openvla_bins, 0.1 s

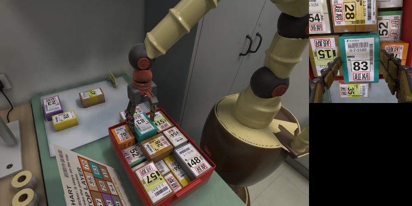R -50 74 722, -5 76 65, -85 31 -43, 81. Base. Camera 672, 5 -76 -65

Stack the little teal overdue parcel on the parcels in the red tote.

127 132 131 128 128 128 145 128 128 128
